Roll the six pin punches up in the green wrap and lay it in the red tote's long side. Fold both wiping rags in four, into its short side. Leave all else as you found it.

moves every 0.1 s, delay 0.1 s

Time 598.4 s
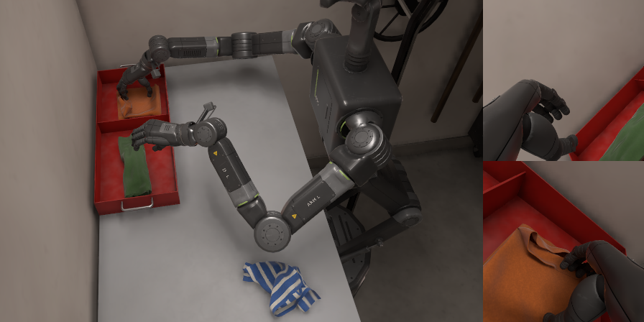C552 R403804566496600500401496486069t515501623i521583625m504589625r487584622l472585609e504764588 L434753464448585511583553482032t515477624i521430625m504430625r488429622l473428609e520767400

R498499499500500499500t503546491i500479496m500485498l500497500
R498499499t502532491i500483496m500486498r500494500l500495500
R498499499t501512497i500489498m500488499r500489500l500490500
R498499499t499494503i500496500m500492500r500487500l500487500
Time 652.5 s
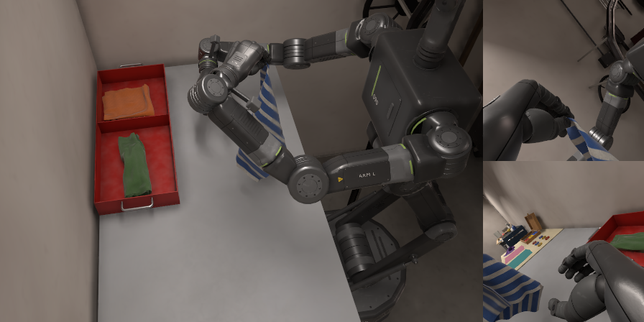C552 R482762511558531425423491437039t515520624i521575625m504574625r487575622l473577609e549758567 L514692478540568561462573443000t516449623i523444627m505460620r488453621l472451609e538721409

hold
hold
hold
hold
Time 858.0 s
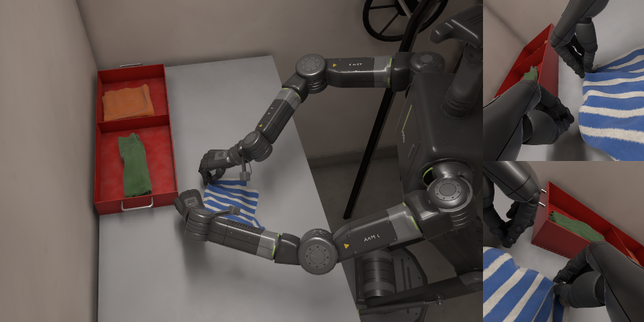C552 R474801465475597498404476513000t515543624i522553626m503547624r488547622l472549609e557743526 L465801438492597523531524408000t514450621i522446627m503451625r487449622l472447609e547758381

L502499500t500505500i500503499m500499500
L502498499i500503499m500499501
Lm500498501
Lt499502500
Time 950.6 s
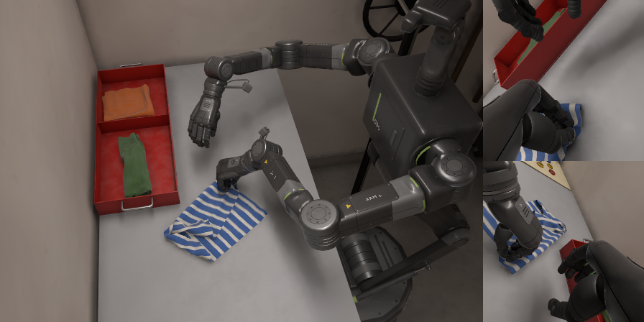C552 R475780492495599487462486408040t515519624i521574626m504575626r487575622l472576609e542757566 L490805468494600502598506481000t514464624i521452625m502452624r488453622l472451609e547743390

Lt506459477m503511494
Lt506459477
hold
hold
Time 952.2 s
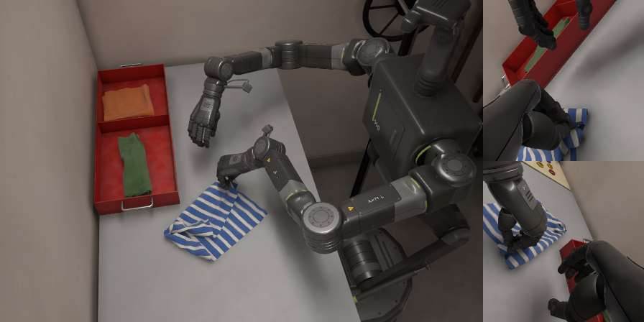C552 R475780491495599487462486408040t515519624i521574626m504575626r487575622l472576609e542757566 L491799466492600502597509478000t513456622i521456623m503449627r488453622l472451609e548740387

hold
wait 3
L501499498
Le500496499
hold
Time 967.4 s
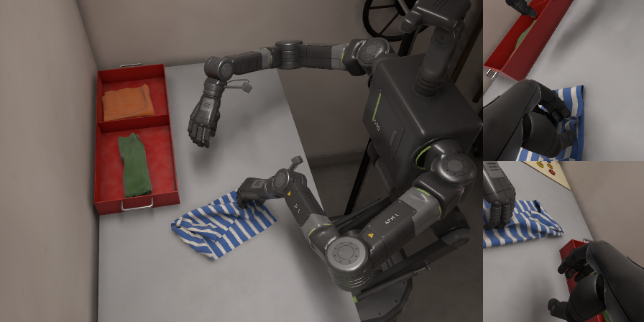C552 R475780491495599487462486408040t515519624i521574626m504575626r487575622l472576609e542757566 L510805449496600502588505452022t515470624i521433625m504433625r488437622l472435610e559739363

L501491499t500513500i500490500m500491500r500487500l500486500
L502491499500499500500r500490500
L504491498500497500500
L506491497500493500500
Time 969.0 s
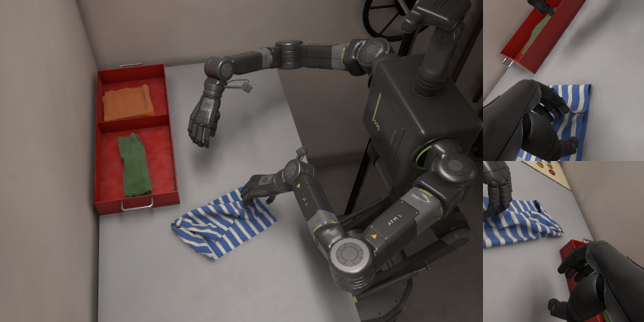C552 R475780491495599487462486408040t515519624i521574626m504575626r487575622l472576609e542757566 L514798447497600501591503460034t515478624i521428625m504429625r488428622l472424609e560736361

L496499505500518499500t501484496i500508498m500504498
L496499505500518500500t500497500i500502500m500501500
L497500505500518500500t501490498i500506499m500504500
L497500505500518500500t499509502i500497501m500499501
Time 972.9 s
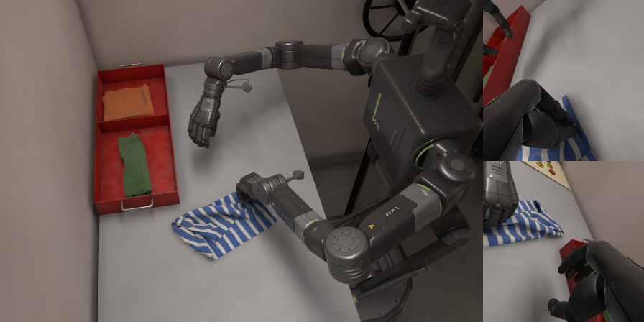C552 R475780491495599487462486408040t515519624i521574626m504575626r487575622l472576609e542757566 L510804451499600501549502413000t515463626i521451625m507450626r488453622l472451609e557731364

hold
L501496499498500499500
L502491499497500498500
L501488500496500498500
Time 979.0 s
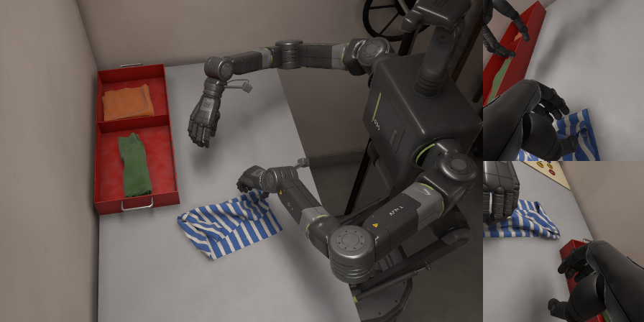C552 R475780491495599487462486408040t515519624i521574626m504575626r487575622l472576609e543756566 L513796451498600502565503424033t515477624i521429625m504430625r487429622l473427609e559727361

L505494489501482501500
L505494489500483501500e505503494
L506494490500483501500
L505493490501483501500
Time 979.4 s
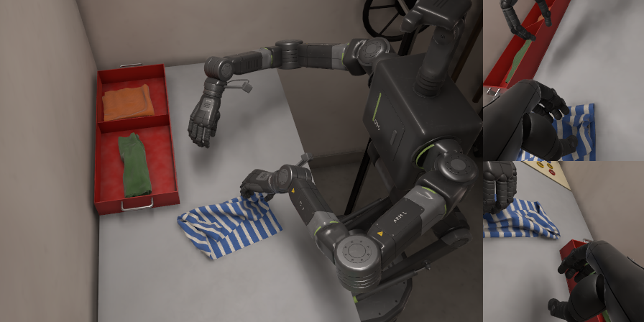C552 R475780491495599487462486408040t515519624i521574626m504575626r487575622l472576609e543757566 L515794447496600502582505442033t515477624i521429625m504430625r487429622l473427609e562729358

L504496493501489501500
L502498497500496500500
hold
hold
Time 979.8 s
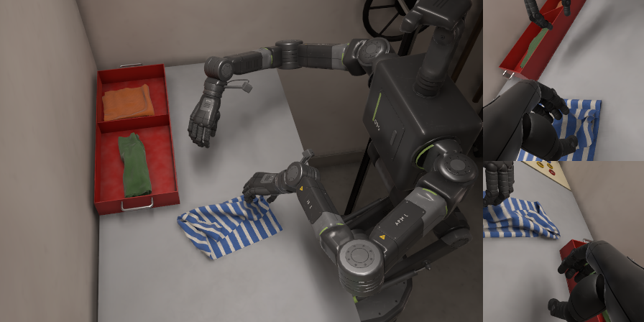C552 R475780491495599487462486408040t515519624i521574626m504575626r487575622l472576609e543757566 L516792445495600503589506454033t515477624i521429625m504430625r487429622l473427609e563730357

hold
L500503500500493500500
L500506500500486499500
L500509500500482499500
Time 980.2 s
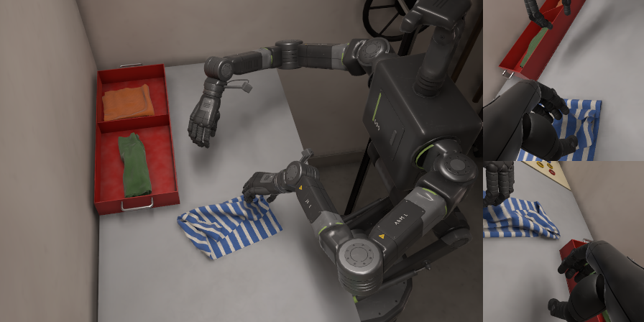C552 R475780491495599487462486408040t515519624i521574626m504575626r487575622l472576609e543757566 L515793445495600502591505459033t515477624i521429625m504430625r487429622l473427609e561732359

L499509500500482499500
L499509500500482499500e490509515
L498508500499482500500
L499508500499482500500
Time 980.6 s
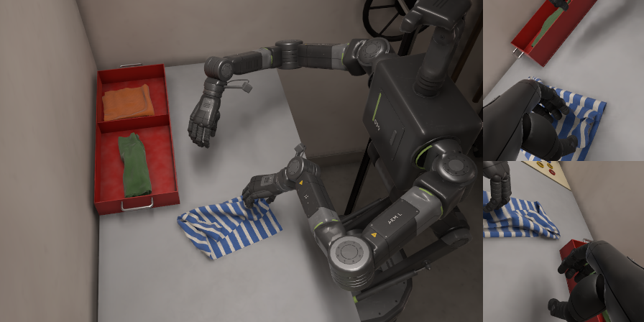C552 R475780491495599487462486408040t515519624i521574626m504575626r487575622l472576609e542757566 L514797445497600501599503484033t515477624i521429625m504430625r487429622l473427609e558737364

L500508500500484499500
L500508499500489499500
L500508499
L501507499
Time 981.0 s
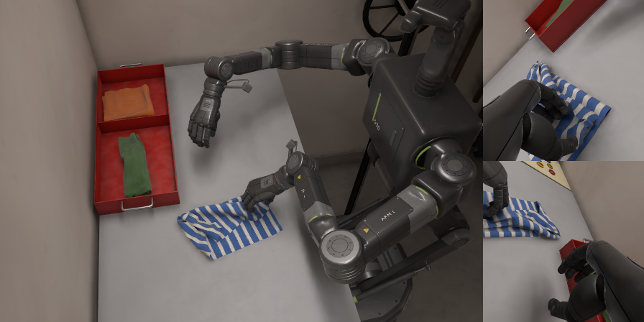C552 R474780492495599487462486408040t515519624i521574626m504575626r487575622l472576609e542757566 L514801445498600500600502503033t515477624i521429625m504430625r487429622l473427609e556741368

L501507499
L501508499
L501507500
L501504500
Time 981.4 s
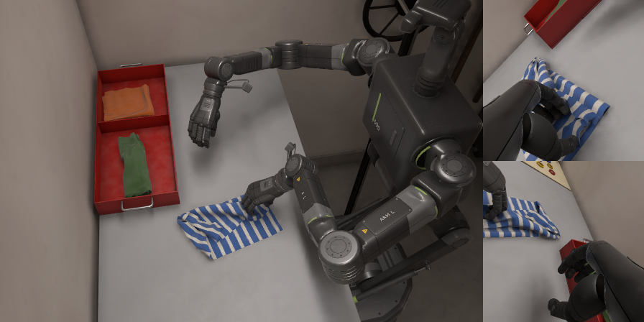C552 R475780491495599487462486408040t515519624i521574626m504575626r487575622l472576609e542757566 L514804445498600500600502502033t515477624i521429625m504430625r487429622l473427609e556743369

hold
hold
hold
Lt500496500i500505500m500505500r500506500l500505500
L501499499500500501500
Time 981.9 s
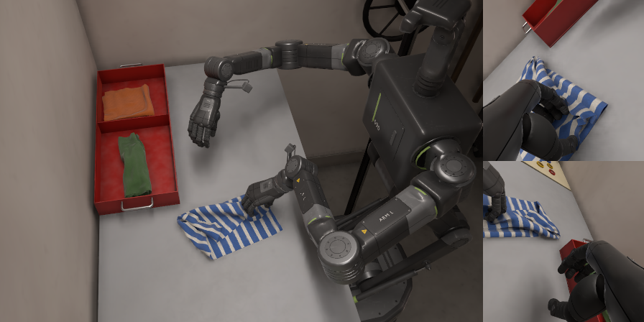C552 R475780491495599487462486408040t515519624i521574626m504575626r487575622l472576609e542757566 L514805445497600500600503502031t515477624i521430625m504430625r487430622l473428609e556743369

Li500505500m500505500r500506500l500505500
Lt500497500i500505500m500505500r500506499l500505500
Lt500497500i500505500m500505500r500506499l500505500
Lt500497500i500505500m500505500r500506500l500506500
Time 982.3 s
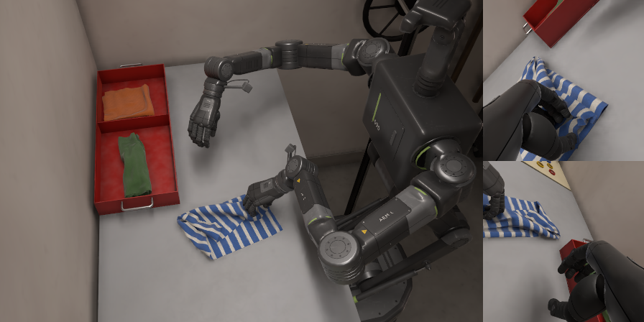C552 R475780491495599487462486408040t515519624i521574626m504575626r487575622l472576609e542757566 L514805445497600500600503502020t515472624i521437625m504437625r487439621l472435609e557743369

L500499499t500496500i500505500m500505500r500505500l500506500
L500499499500500501500t500496500i500505500m500505500r500505500l500506500
Lt500496500i500505500m500505500r500505500l500506500
Lt500496500i500505500m500505500r500505500l500506500
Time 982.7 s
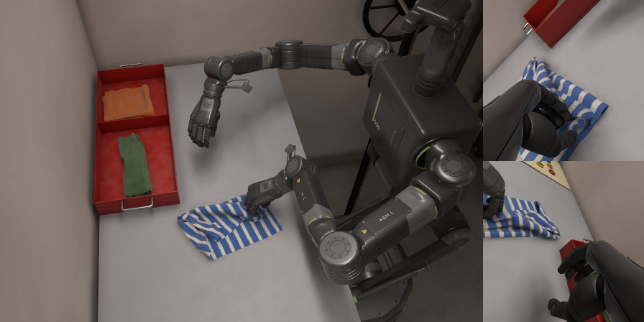C552 R475780491495599487462486408040t515519624i521574626m504575626r487575622l472576609e542757566 L513805445496600500600504502010t515468624i521443626m504443625r487445622l472442609e557743369

Lt500496500i500505500m500505500r500505500l500506500
Lt500495500i500506500m500505500r500505500l500506500
Lt500495500i500506499m500506499r500505500l501505500
Lt500495500i500506498m500506499
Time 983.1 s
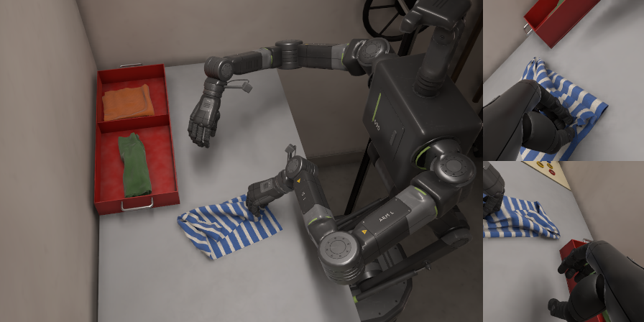C552 R475780491495599487462486408040t515519624i521574626m504575626r487575622l472576609e542757566 L513805445496600500600504502000t515464624i521449626m504449626r487451622l472449610e557743369

Lt500495500m500504500
Lt500493500
Lt500492499i500503499
Lt501488496i500504499m500503498
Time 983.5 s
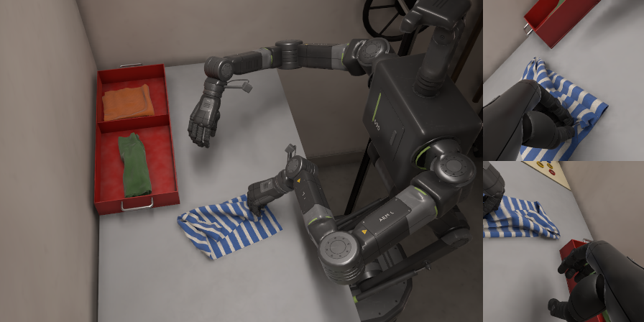C552 R475780491495599487462486408040t515519624i521574626m504575626r487575622l472576609e542757566 L513805445496600500600504502000t515461626i521451625m504453626r487453622l473451610e557743369

Lt503475488i499512495m501507496
Lt505462479i498520490m501511494
Lt506461476i497523488m501511493
Lt506464478
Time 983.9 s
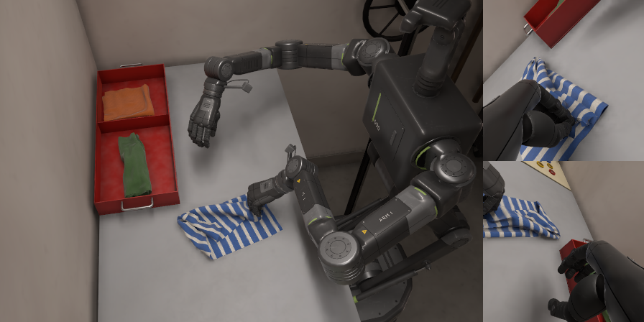C552 R474780491495599487462486408040t515519624i521574626m504575626r487575622l472576609e542757566 L513805445496600500600504502000t514453623i521450626m505454625r487453622l473451610e557743369

L501497500500500501500i497523488
L501494499
L501490499500500501500e499492498
L501488499500500501500
L501488500500500502500
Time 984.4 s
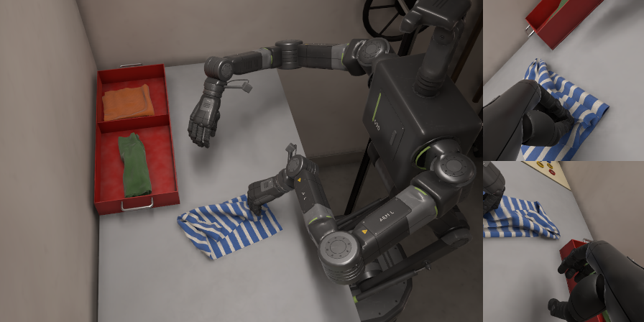C552 R475780491495599487462486408040t515519624i521574626m504575626r487575622l472576609e543757566 L513803445495600500600505502000t514453623i522450626m505454625r487453622l473451610e556741368

L502489500
L502490499500500501500t502496498i499506497m500498499r500496500l500497500
Ll500496500
Lt502489495i498510496m500501498r500497500
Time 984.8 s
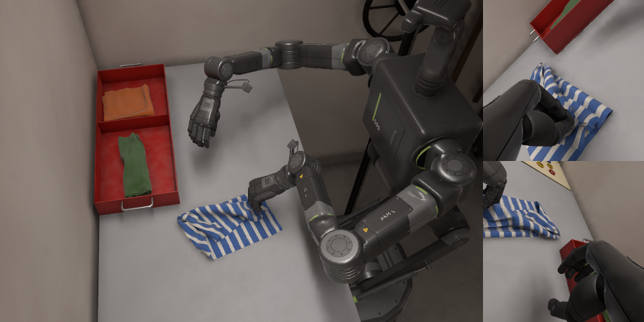C552 R475780492495599487462486408040t515519624i521574626m504575626r487575622l472576609e543757566 L514799445493600500600507502000t515454623i522448626m505453624r487451622l473450609e556740368

Lt505467480i497522489m500508495
Lt504474486i498518492m500506497
Lt503482490i499515494m500504498
Lt503491494i501508496m501500499r500496500l499496500
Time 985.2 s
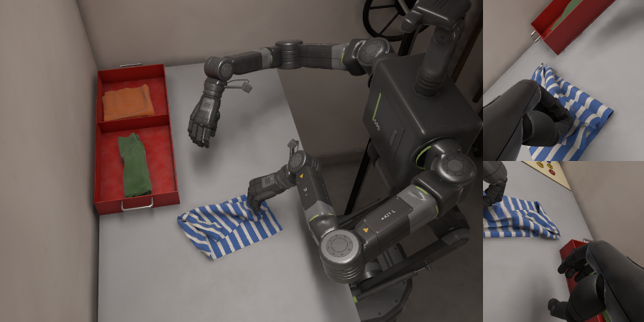C552 R474780491495599487462486408040t515519624i521574626m504575626r487575622l472576609e543757566 L513799445493600500600507502000t513451622i519447626m503452624r487449622l473447610e556740368

L500500500t501510499i502493500m500487502r500492500l499491500
L500501500t499527502i499479501m499480502r500482500l500486500
Lt499529503i500480502m499482502r500486500l500484500
L501501499500500499500t500521503i499485501m500486501
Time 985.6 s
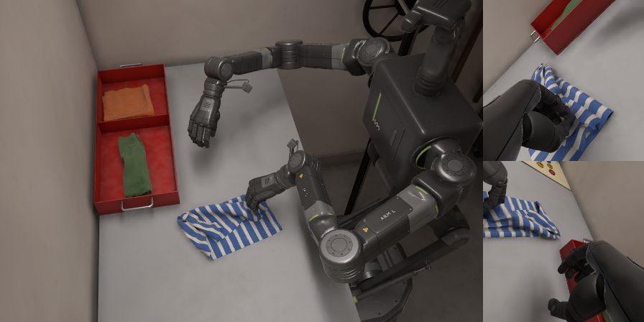C552 R475780491495599487462486408040t515519624i521574626m504575626r487575622l472576609e543757566 L513799445493600500600507502013t514466622i523437626m502437626r487437622l472436610e556740368

L501501499m501493500r500494500l500492499
L500501500t501502501i499498499
L500501500i499500499l500498500
L501501500500500499500
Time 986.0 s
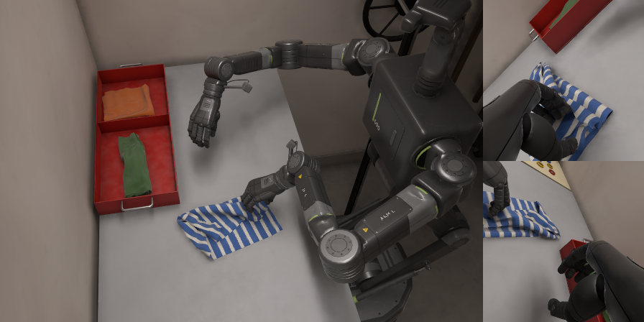C552 R475780491495599487462486408040t515519624i521574626m504575626r487575622l472576609e543757566 L513800445494600500600506502037t514480624i522427626m503428626r487429622l472426609e556740369

L501501499r500499500
hold
L500501499t501499500i500501499m501501499
L500501500
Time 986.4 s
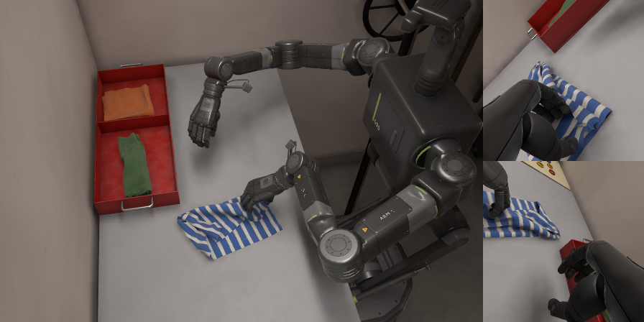C552 R475780491495599487462486408040t515519624i521574626m504575626r487575622l472576609e543757566 L513801445495600500600505502037t514479624i521428626m503428626r487428622l472425609e556741369

L500501500500500499500
L501501500
hold
L501500500
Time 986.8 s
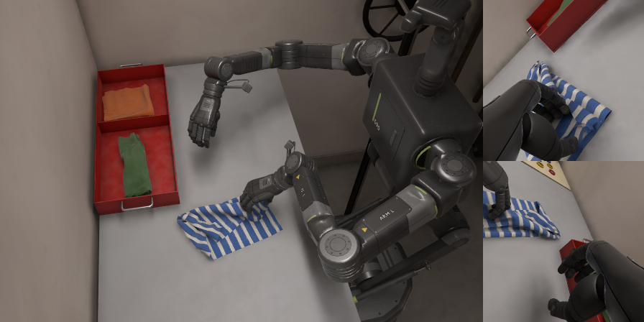C552 R474780491495599487462486408040t515519624i521574626m504575626r487575622l472576609e543757566 L513802445496600499600504502035t515479624i521429625m504429625r487428622l472425609e556741369

hold
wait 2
L501502499
L501505499
L501506499
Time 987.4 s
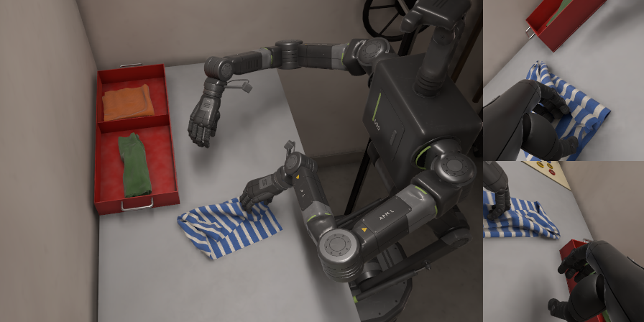C552 R475780491495599487462486408040t515519624i521574626m504575626r487575622l472576609e543757566 L513802445496600499600504502035t515479624i521429625m504429625r487428622l472425609e556742369

L501505499
L501506499
L501506499
Lt500496500i500501500r500505500l500505500
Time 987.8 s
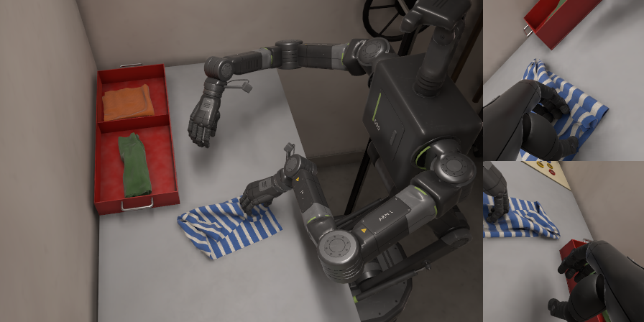C552 R475780491495599487462486408040t515519624i521574626m504575626r487575622l472576609e543757566 L513805445496600499600504502035t515479624i521429625m504429625r487428622l472425609e556743369

Lt501490499i499504500m500502500
L501501499t501484497i499507499m500504499
Lt501487497m500504499r500503500l500503500
Lt500495499m500503500r500504500l500504500
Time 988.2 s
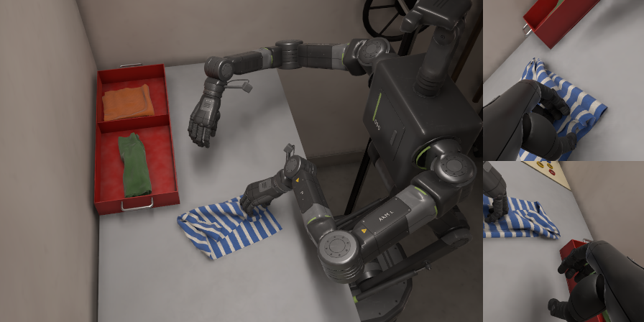C552 R475780491495599487462486408040t515519624i521574626m504575626r487575622l472576609e542757566 L513806445496600499600504502020t516468622i521434624m504431624r487432622l472430609e556743369

Lt500502501i500500501r500504500
Lt500496499i500503500m500504500l501503500
Lt502481493i500511497m500508498r500502500l501503500
L500500499t504469485i500519493m500512496r500503500l500503500
